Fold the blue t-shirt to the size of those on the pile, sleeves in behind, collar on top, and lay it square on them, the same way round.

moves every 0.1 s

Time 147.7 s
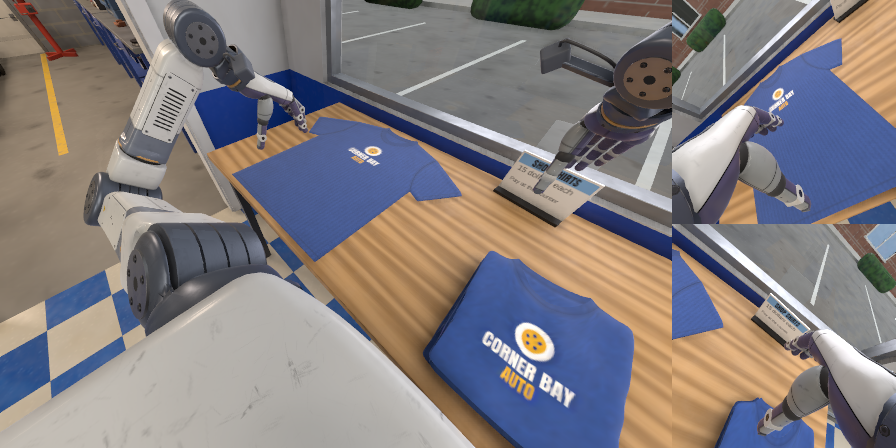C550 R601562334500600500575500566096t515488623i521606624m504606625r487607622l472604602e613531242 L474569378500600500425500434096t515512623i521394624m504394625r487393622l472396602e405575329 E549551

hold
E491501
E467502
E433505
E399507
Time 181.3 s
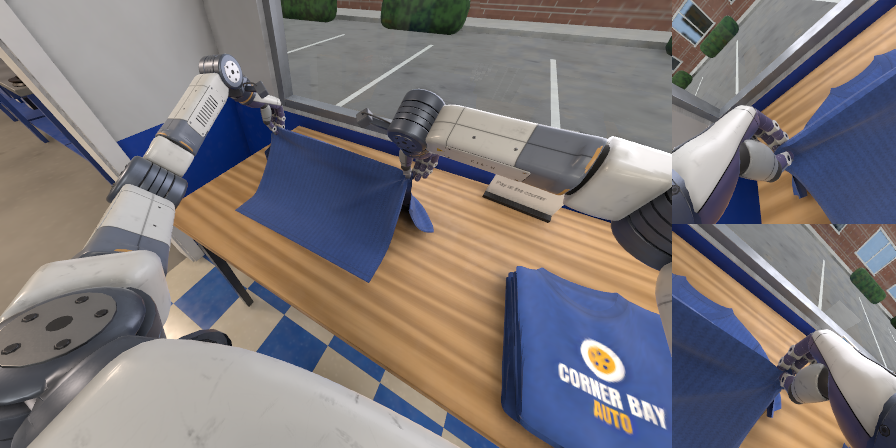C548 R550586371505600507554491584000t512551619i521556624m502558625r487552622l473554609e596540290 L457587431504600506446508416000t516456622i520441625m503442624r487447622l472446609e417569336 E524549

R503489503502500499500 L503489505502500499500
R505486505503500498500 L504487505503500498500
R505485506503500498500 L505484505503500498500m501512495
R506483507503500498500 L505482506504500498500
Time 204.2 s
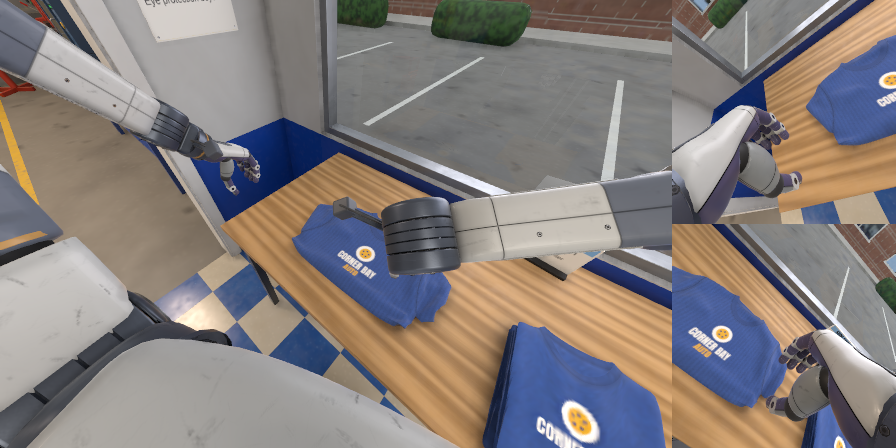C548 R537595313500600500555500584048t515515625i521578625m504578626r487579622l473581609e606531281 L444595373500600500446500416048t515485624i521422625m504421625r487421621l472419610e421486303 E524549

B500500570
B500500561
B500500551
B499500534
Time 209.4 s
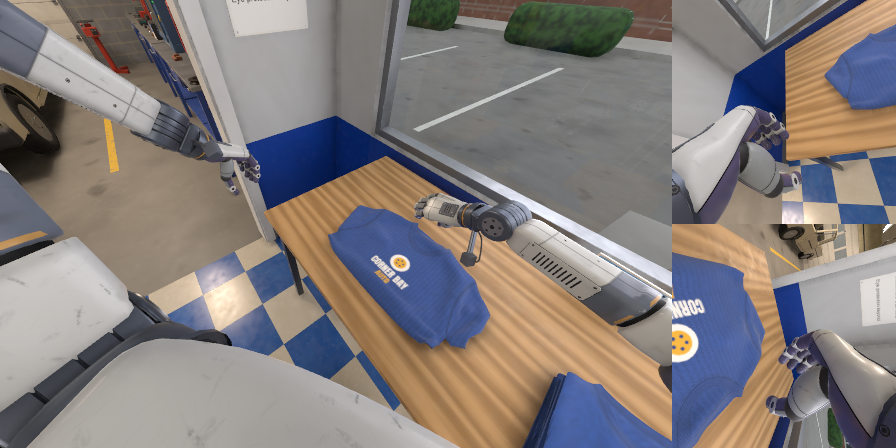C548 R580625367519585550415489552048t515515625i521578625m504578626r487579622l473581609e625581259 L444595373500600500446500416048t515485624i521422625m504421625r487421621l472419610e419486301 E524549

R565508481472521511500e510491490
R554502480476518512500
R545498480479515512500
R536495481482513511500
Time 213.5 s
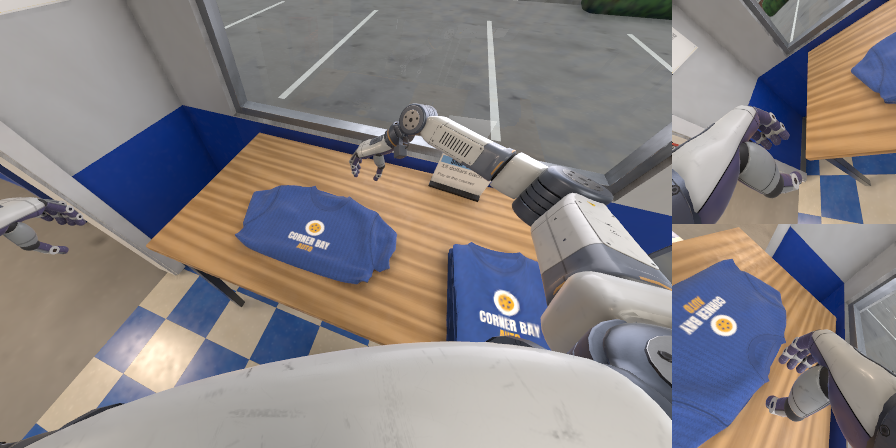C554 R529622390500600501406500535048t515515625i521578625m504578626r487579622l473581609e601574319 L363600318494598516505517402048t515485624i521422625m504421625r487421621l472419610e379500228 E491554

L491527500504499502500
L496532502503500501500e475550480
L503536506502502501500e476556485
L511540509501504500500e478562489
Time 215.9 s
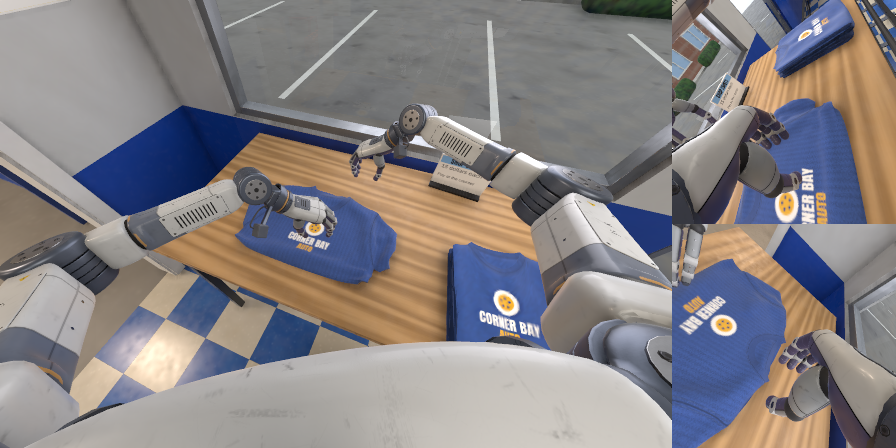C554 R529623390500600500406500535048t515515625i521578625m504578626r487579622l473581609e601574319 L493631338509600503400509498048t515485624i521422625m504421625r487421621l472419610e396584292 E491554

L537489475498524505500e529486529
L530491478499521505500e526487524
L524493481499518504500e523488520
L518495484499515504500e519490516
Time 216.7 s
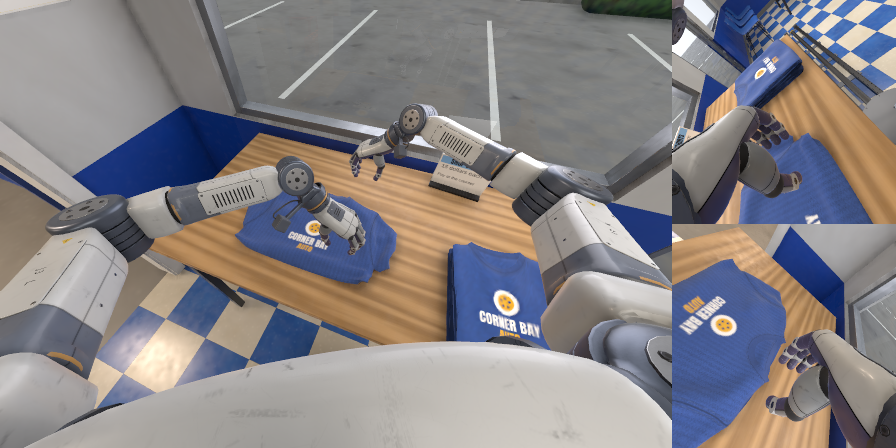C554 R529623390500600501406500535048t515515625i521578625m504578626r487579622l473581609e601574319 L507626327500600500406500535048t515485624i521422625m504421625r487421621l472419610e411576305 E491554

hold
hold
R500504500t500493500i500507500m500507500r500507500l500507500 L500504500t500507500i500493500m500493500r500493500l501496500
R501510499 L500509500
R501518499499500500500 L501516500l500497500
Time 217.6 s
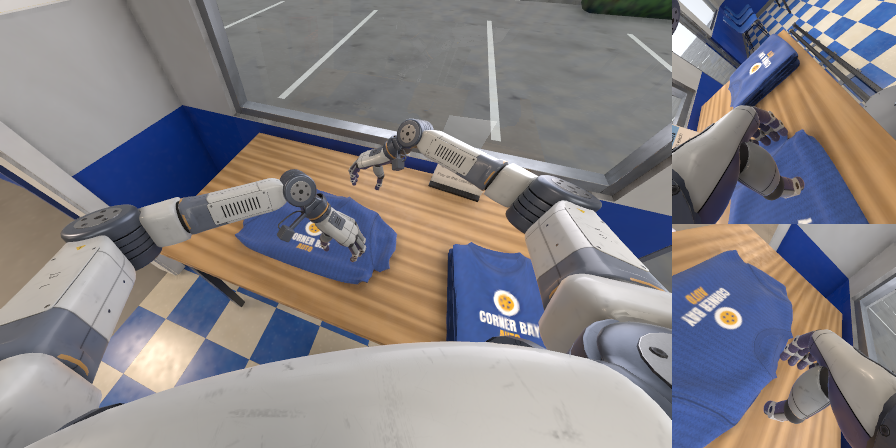C554 R530633389500600499406500535062t515508625i521585625m504585626r487586622l473588609e600579317 L507636327500600500406500535062t515492624i521415625m504415625r487414621l472412610e413582303 E491554

R501531498 L502527501
R502531498 L501527500e505510498
R502531499 L501527500
R502530499e495509498 L501527500
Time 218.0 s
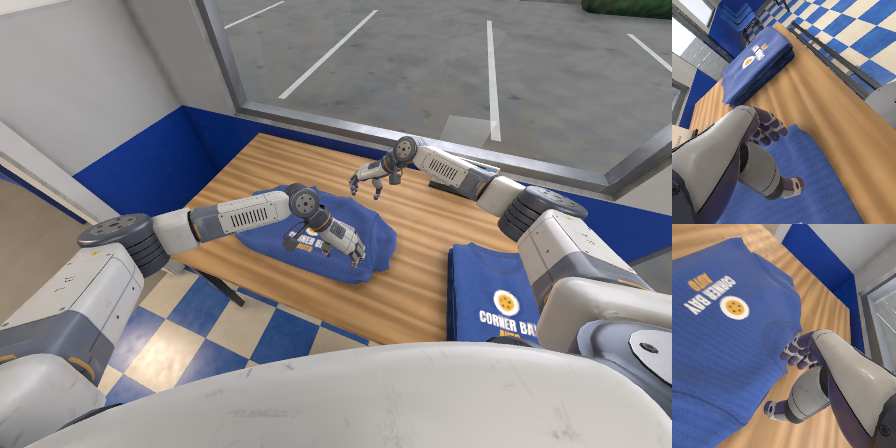C554 R531645389500600500406500535062t515508625i521585625m504585626r487586622l473588609e599584316 L508646327500600500406500535062t515492624i521415625m504415625r487414621l472412610e415586303 E491554

R502530499 L501527500
R502529499 L501526501
R502527498 L501524500
R501522499 L501519500
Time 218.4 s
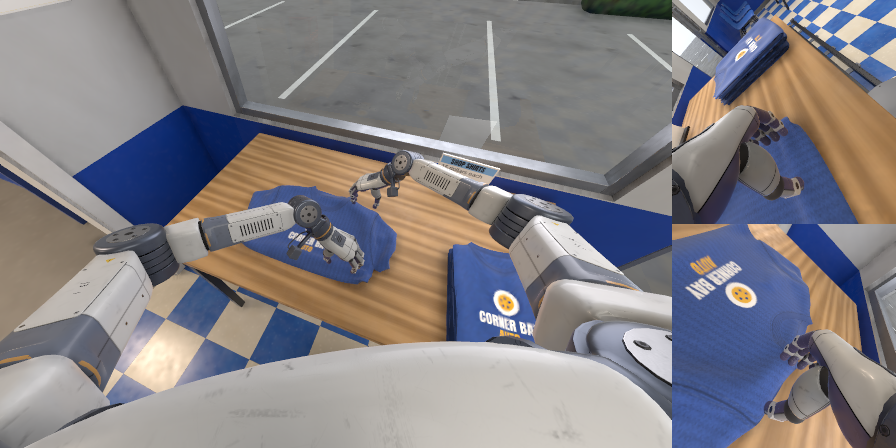C554 R531656388500600499406500535062t515508625i521585625m504585626r487586622l473588609e596588315 L508656327500600500406501535062t515492624i521415625m504415625r487414621l472412610e417591301 E491554

R500515499 L501514500
R500508500
L500503500
hold
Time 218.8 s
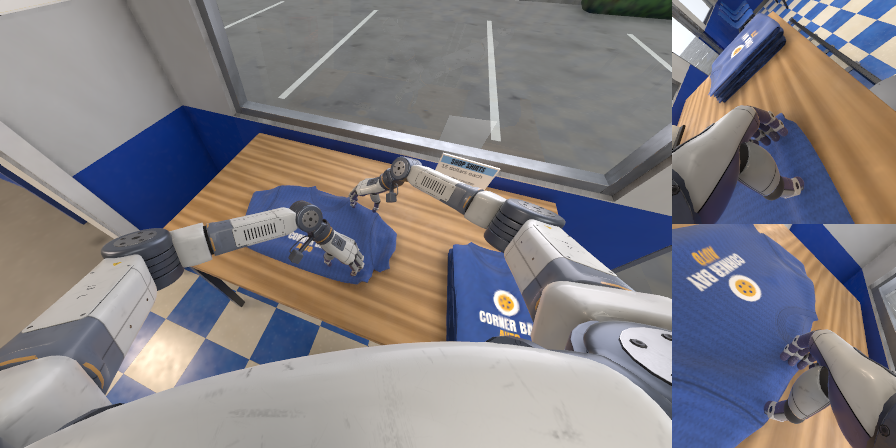C554 R531660388500600500406500535062t515508625i521585625m504585626r487586622l473588609e595590315 L509660327500600500406500535062t515492624i521415625m504415625r487414621l472412610e418593300 E491554

R500500500 L500500500500500501500
hold
hold
hold
R500502499 L500502500
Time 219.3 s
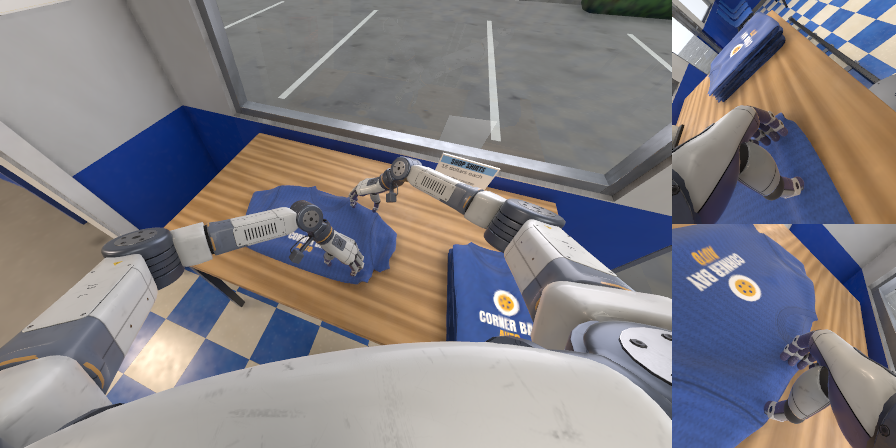C554 R531660388500600500406500535062t515508625i521585625m504585626r487586622l473588609e595590315 L509660327499600500406500535062t515492624i521415625m504415625r487414621l472412610e418593300 E491554

R500504499 L500505500
R499507498 L501508500
R499508498 L501508500500500499500
R499508498 L501507500
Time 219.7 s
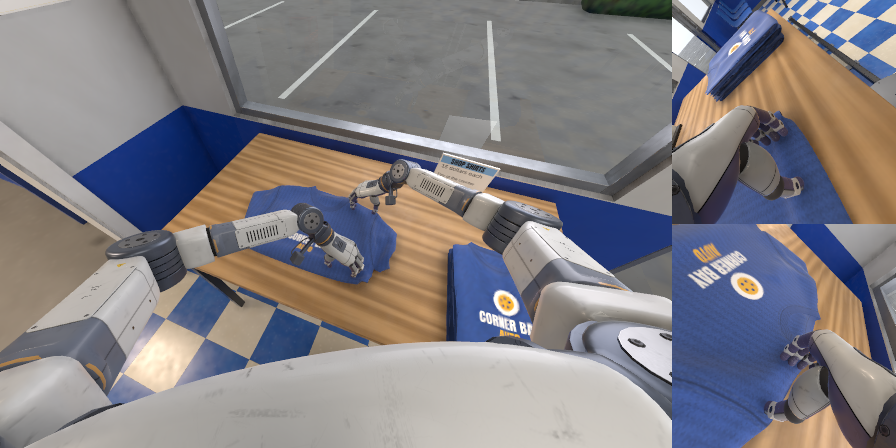C554 R531662387500600500406500535062t515508625i521585625m504585626r487586622l473588609e594591315 L509662327500600500406500535062t515492624i521415625m504415625r487414621l472412610e419594300 E491554

R499507498 L500506500
L500504500
hold
L500501500
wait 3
R500501500 L500501500
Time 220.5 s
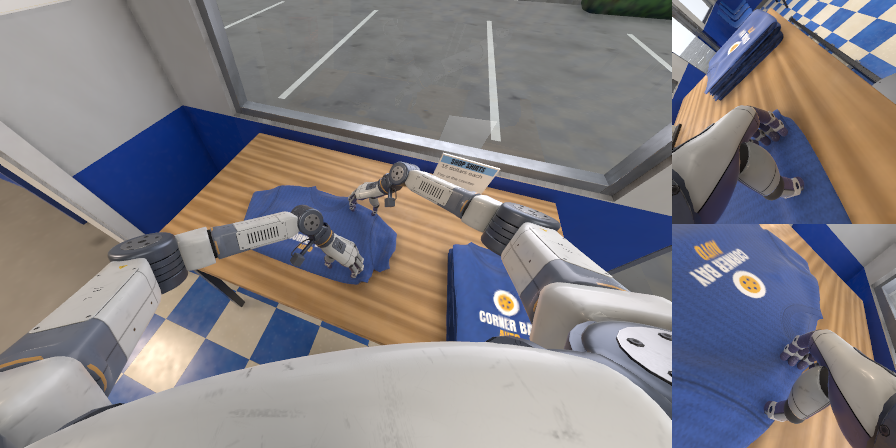C554 R531664387500600500406500535062t515508625i521585625m504585626r487586622l473588609e594592314 L509664327500600500406500535062t515492624i521415625m504415625r487414621l472412610e420595299 E491554

R500503500 L500502500
R500504500 L500503500
R500504500 L500503500
R500504500 L499503500
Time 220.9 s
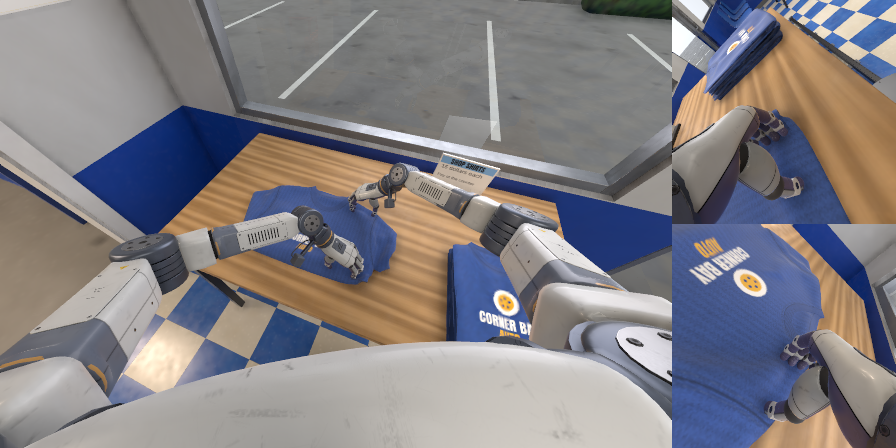C554 R531665387500600500406500535062t515508625i521585625m504585626r487586622l473588609e593593314 L509665327500600500406500535062t515492624i521415625m504415625r487414621l472412610e420595299 E491554

R500504500 Lm500500501
R500504500 L500502500
R500504500 L500503500
hold
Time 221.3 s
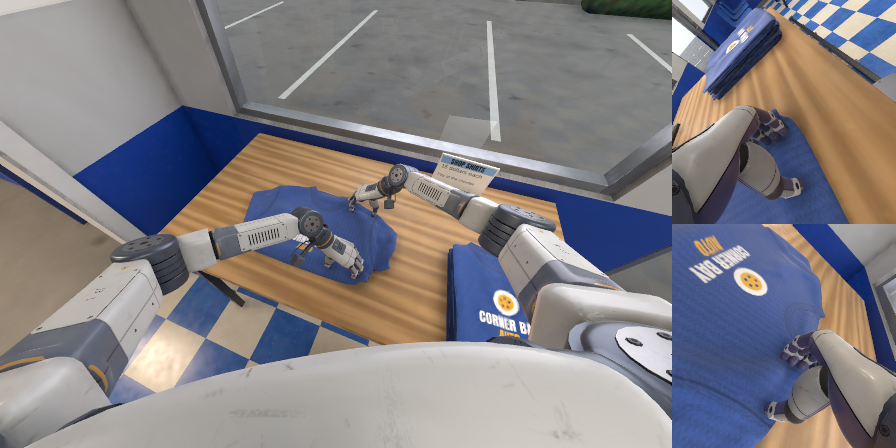C554 R531666387500600500406500535062t515508625i521585625m504585625r487586622l473588609e593593314 L509666327500600500406500535062t515492624i521415625m504415626r487414621l472412610e420596299 E491554

R501504500500500499500m500501500 L500503501
Ri500501500 L500504501
Rt501500500 Lm500500499
R501505500m500501500
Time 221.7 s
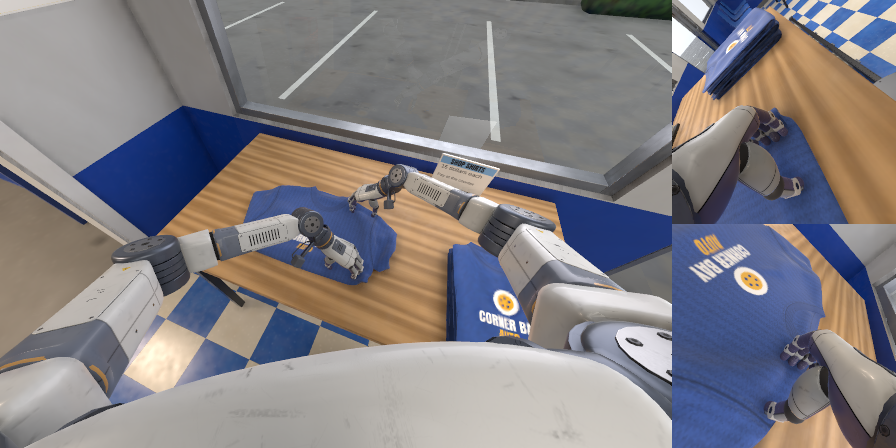C554 R531666387500600500406500535062t515508625i521585625m504585625r487586622l473588609e593593315 L509666327501600500406501535062t515492624i521415625m504415625r487414621l472412610e420596299 E491554

L500503501m500499500
L500503501
Rt501500499m501502500
L499503501
hold
Rm500501501 Lm500498501
Rt501501501
Ri499501500
R500505500 L500504501
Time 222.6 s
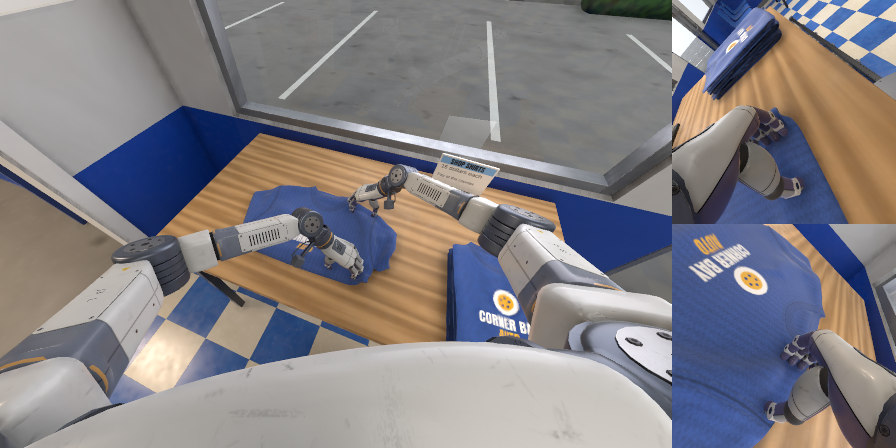C554 R531666388500600500406500535062t515508624i521585625m504585625r487586622l473588609e593593315 L509667328501600500406501535062t515492624i521415625m504415625r487414621l472412610e420596299 E491554

hold
hold
Rt500501500r500495500l500496500 Lt500499500i500501500m500499501r500504500l500504500
Rt501513500i500494500m500497500r500494500l500494500 L499505501t500489500i500506500m500502500r500506500l500506500
Rt501525497i500488499m500494499 Lt501479498i500511500m500505500
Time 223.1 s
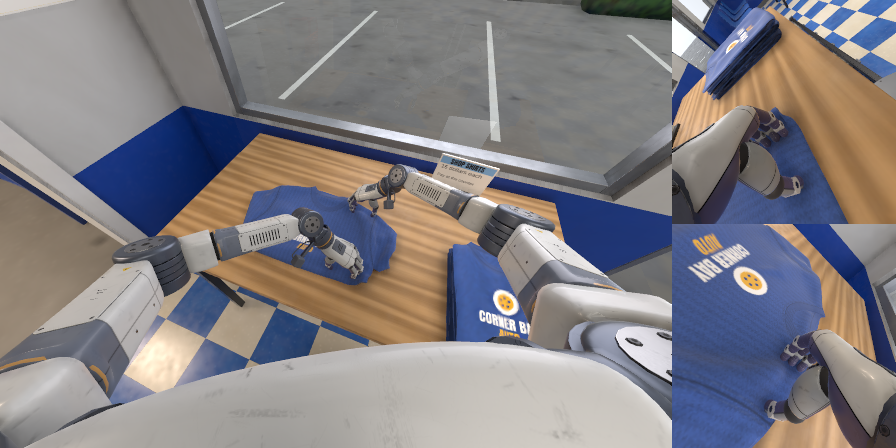C554 R531666388500600500406500535060t515510624i521584625m504585625r487582622l473584610e592593315 L509667328501600500406501535059t515490624i521417625m504416625r487418622l472417610e420596299 E491554

R501506500t502532494i500483498m500491499r500497500l500498500 L499504500t502474496i500513499m500508499r500504500l500503499
R501506500t501521495m500491499r500494500l500495500 L499504500500500501500t501482497i500510499m500509500r500506500l500505500
Rt500506499m500492500r500491500l500491500 Lt500494499i500506499m500509500r500508500l500508500
Rt499496502i500495500m500494501r500490500l500490500 L499504501t499502501i500503500r500509500l500508500
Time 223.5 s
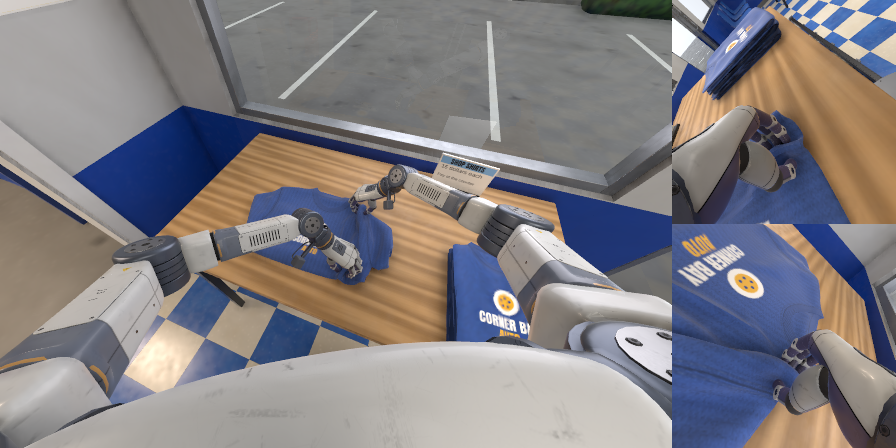C554 R531667387500600500406500535021t517537620i521571624m504574624r487575622l473577610e592594315 L509667327501600500406501535026t516468622i521430624m504424624r487425622l472423609e420596299 E491554

R502505499t499494503i500497501r500493500l500493500 Lt499504502m500505501r500507500l500506500
Rt499494502r500495500l500496500 L499505501t500504502i500500501r500505500l500504500
Rt499495501m500498500r500496500l500496500 Lt500504501r500503500l501503500
R502507500t499496501 Lm500502501r500502500l501503500
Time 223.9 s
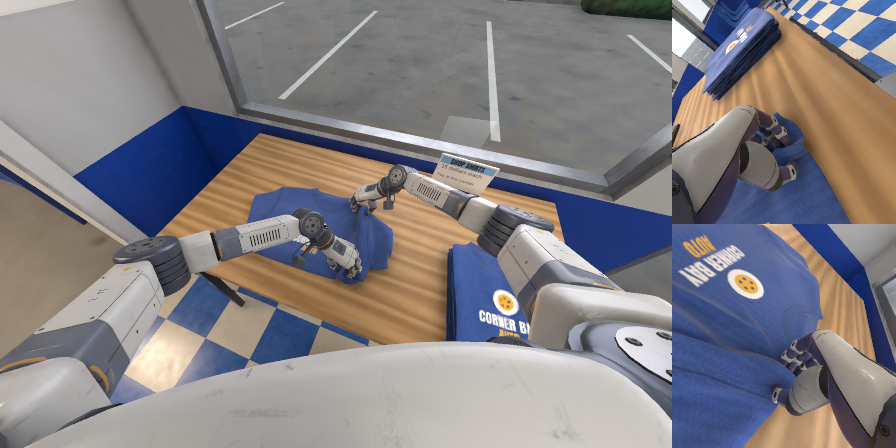C554 R530666388500600500406500535025t516531623i521569625m504571625r487567622l473569610e592594315 L509667328501600500406501535027t515471623i521432625m504428624r487432622l472430609e421597299 E491554

Rt499494501i500501500m500500501r500502500l500502500 Lt500505501i500497501m500500501r500498500l500499500
Rt499489502i500506501m500505501r500509500l500509500 Lt500510501i500493500m500496501r500492500l500492500
Rt499485502i500510501m500508501r500511500l500513500 Lt500512501i500490500m500493501r500488500l500488500
R502506499t500486501i500510500m500508500r500510500 Lt500511500i500491500m500493501l500490500
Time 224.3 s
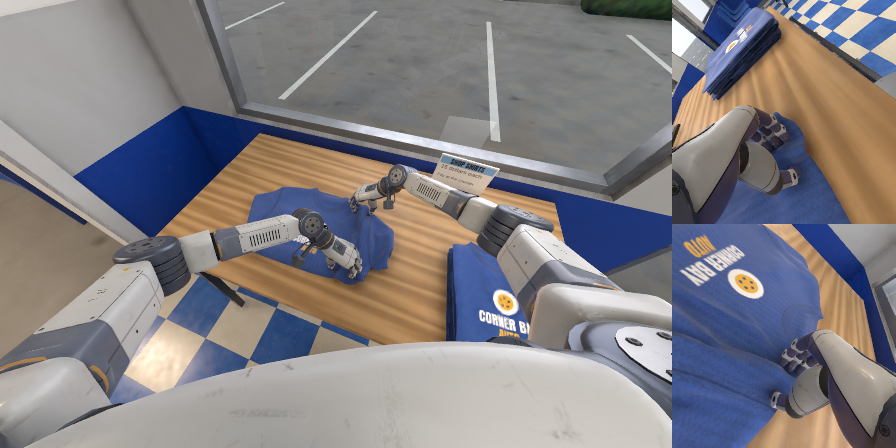C554 R531666388500600500406500535039t515522624i521575626m504576625r487576622l473579610e592594315 L509667328501600501406501535040t515480624i521425625m504426624r487423622l472421610e421597300 E491554

Rt500487500i501509499m500507500 Lt500510500i500493500m500493501
Rt500490500m500505501 Lt500508500i500495500m500493501
Rt500492500i501505500m500504501 Lt500507500i500495500
Rt500499501i500502501r500497500l500497500 L499504500t500500501i500498500m500497501r500504500l500504500
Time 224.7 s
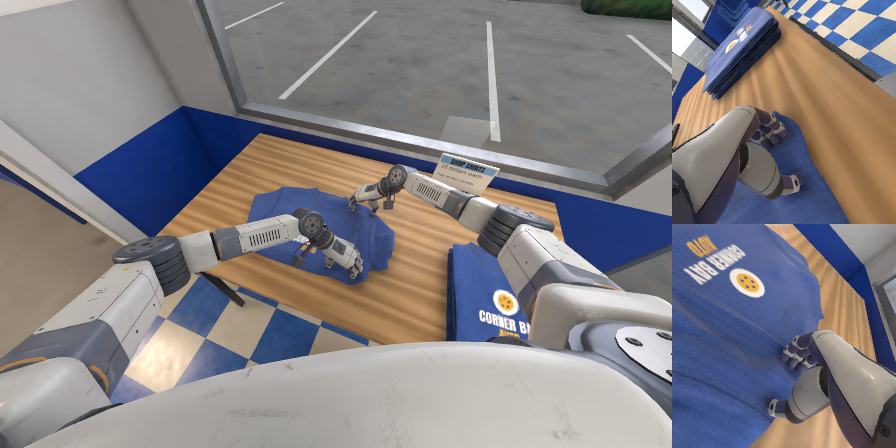C554 R531666388500600500406500535053t515513624i521581625m504580625r487579622l473581610e592594315 L509667328501600501406501535051t515487624i521420625m504422624r487421622l472419609e421596299 E491554

Rt501513499i500494500m500498500r500496500l500496500 Lt501487499i500506500m500502501r500506500l500506500
Rt502529494i499486498m500494499 L499505501t502472495i500514499m500506500
R501506500t504542487i499479496m500490498 Lt504461488i499521497m500509499
R501505500t504534487i499481496m500489498r500496500l500496500 L499505501t502473491m500510499r500504500l500504500
